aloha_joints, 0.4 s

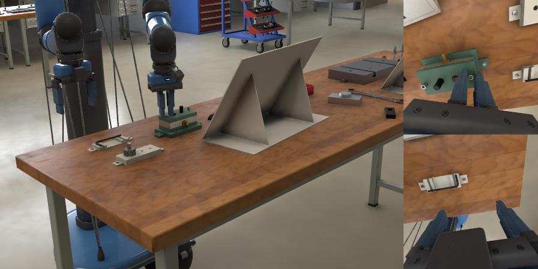R joints 21 -1 112 0 -111 -21, 400 -337 131, 0 0 -100, 0 -100 0, 94. L joints -36 27 63 0 -90 -167, 495 -87 72, 0 0 -100, -39 -92 0, 16. Torso joints 816. Base. Camera 1734 -1095 571, -69 64 -34, 69 73 -3
[-0.630, 0.469, 1.102, -0.001, -1.577, -2.911, 0.17, 0.362, -0.016, 1.950, 0.000, -1.929, -0.365, 1.00, 0.816, 0.000, 0.000, 0.000]

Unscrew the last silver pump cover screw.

[-0.630, 0.470, 1.087, -0.001, -1.561, -2.911, 0.00, 0.362, -0.016, 1.949, 0.001, -1.929, -0.365, 1.00, 0.816, 0.000, 0.000, 0.000]
